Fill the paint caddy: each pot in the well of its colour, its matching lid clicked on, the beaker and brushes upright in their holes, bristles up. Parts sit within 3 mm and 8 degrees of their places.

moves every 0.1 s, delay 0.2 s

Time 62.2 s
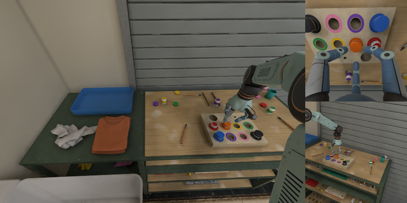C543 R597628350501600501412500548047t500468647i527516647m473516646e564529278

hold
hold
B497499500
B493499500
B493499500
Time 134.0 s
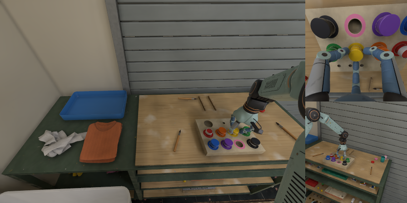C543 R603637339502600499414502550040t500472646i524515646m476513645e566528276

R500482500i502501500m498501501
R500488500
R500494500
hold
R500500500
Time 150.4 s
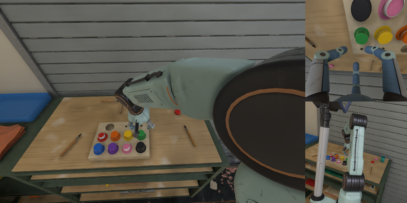C543 R486626341511597523416497554050t500467647i528517647m471517647e528523268

R534508541496506499500
R534509541496505500500
R534508540496504502500
R533508539497504502500
R534509540497503502500
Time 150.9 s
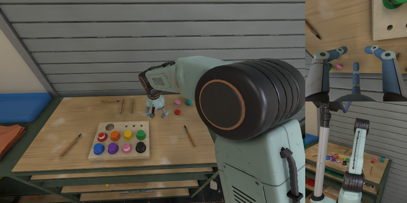C543 R505631363514598514422502563050t500467647i528517647m471517647e529533283

R534509541497502503500
R534508541497502504500
R534508540497501505500
R534509539498501505500
R531509537499501505500
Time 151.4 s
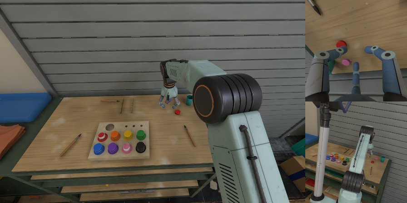C543 R522635383509599506426503567050t500467647i528517647m471517647e535549299

R526508532500500504500
R518511522500499503500
R509513511
R502509505
hold
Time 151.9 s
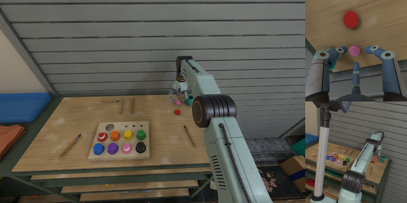C543 R538640402500600502426499567050t500467647i528517647m471517647e543577314

hold
hold
R500500500
hold
R501500500500501500500
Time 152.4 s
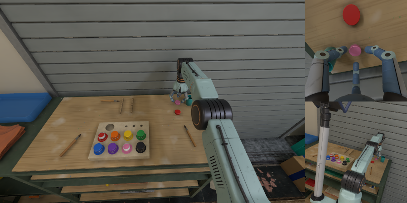C543 R539643403500600502426498567050t500467647i528517647m471517647e544581315

R501501501500503500500
R501504502501504500500
R501510502501506500500
R502513502501506500500t500505500i495497500m504497500
R502514501501504500500
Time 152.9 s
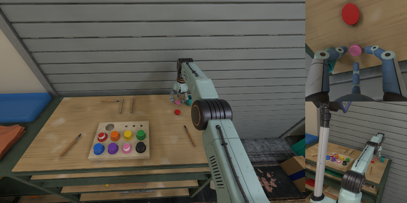C543 R540644404500600503428498570050t500467647i528517647m471517647e544581315

R501510501t500505500i495497500m504497500
R500505500t500505500i496497500m505498500
Rt500502499i497498499m503499499
Rt500506498i492495497m507496497
Rt500502499i497498499m502499499
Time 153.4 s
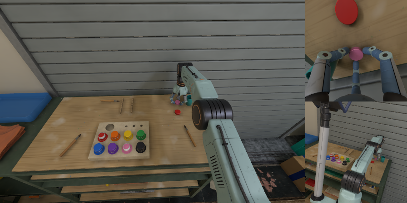C543 R540649404500600504433497574038t500473647i523513647m476514647e544581315

Rt500505499i494497498m505497499
Rt500508498i490495496m509495497
R499497499t500512496i485491493m515492494
R498491498t500513495i484490492m517491492
R493485493500497500500t500511496i486491494m514492494
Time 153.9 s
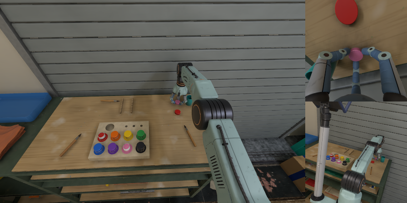C543 R540649404500600504433497574034t500475646i521512646m478513646e544581315

R483484481500491500500t500509497i488493495m512493495
R474484469500487500500t500508497i490494496m510494496
R469486462500484500500t500507497i491495496m509495496
R467488460499483500500t500506498i493496497m508495497
R466489459499483500500m507496497
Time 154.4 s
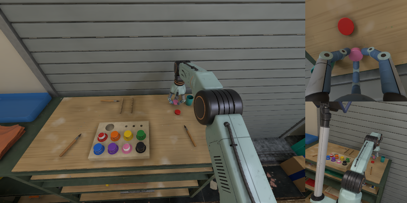C543 R533643396500600504425497566032t500476646i520512646m479512646e541564309

R466489460499483500500
R466489459499482500500t500506498i493496497
R466489460499483500500
R466489460500483501500
R466489460499483501500
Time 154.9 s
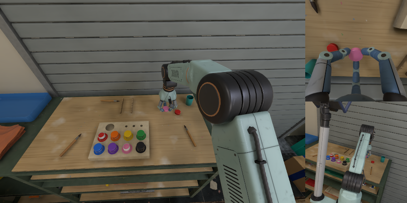C543 R515636375499600504407497537033t500475646i520512646m478513646e535542293

R467490460499483500500
R466492460499482500500
R466494460499483500500
R465496459499483500500
R466498460500483501500
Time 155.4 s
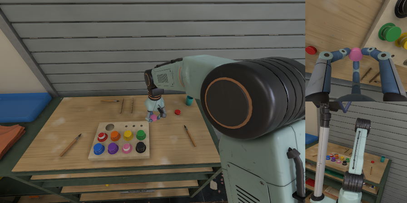C543 R496631353497600503400497505033t500475646i520512646m478513646e530530280

R465499459500482501500
R466500459499482500500
R467500461499484500500
R470503465499485500500
R476506472499488501500
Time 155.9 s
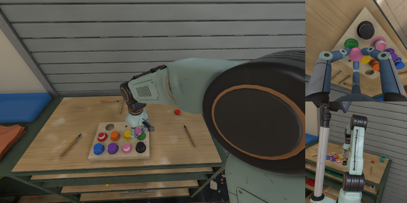C543 R476630330497600502404497472033t500475646i520512646m478513646e526525270

R486511483500493501500
R494512493500497501500
R498508498
hold
hold
